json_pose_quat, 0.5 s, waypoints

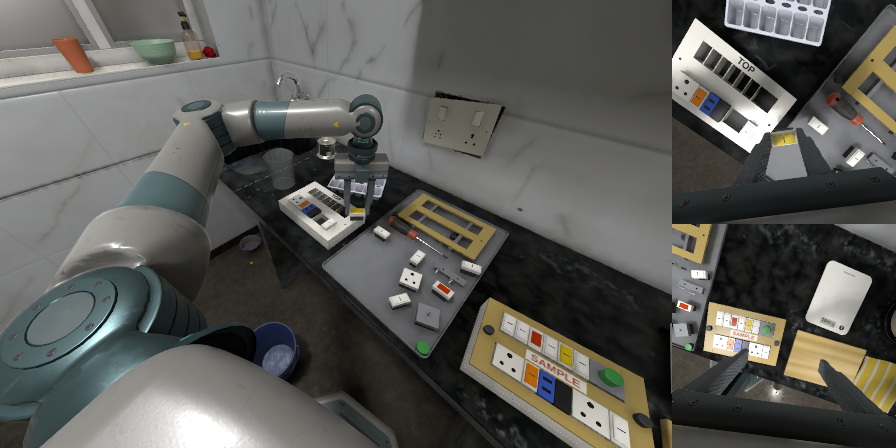R 440 -383 1090, 0 0 -100, 0 -100 0, 128. L 565 262 953, -1 0 -100, 56 -83 0, 45. Base. Camera 123 44 1385, 59 39 -71, 55 -84 0
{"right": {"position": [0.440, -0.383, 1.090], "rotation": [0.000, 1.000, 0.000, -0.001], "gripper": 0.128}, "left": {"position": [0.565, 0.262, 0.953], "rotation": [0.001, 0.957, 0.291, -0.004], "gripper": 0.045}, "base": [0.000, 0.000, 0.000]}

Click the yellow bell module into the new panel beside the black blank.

{"left": {"position": [0.611, 0.376, 0.944], "rotation": [-0.003, 0.807, 0.590, -0.001], "gripper": 0.035}}
